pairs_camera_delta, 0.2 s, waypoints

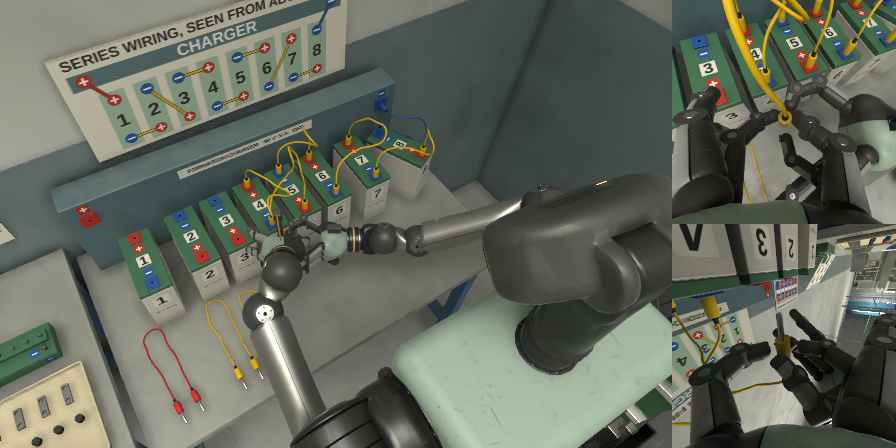R -119 40 1136, -100 2 -4, 4 82 -56, 28, tips 0 -24 129, 23 99 133, 0 22 131, -23 101 130. L -117 34 1122, -7 -24 97, 100 -6 6, 10, tips 0 16 145, 23 -77 146, 0 -12 146, -23 -84 143. Base. Camera 1918, 2 -57 -82

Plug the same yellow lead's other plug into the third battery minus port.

R: position x=+23 y=+0 z=+1 grip=-1 thumb thumb_x=+0 thumb_y=+1 thumb_z=+1 index index_x=+0 index_y=+3 index_z=-3 middle middle_x=+0 middle_y=-1 middle_z=+0 ring ring_x=+0 ring_y=+1 ring_z=-1 | L: position x=+0 y=+0 z=+0 grip=-10 thumb thumb_x=+0 thumb_y=-10 thumb_z=-4 index index_x=+0 index_y=+0 index_z=+0 middle middle_x=+0 middle_y=+15 middle_z=-7 ring ring_x=+0 ring_y=-5 ring_z=-3 | base forward=+0 left=+0 turn_left=+0.0
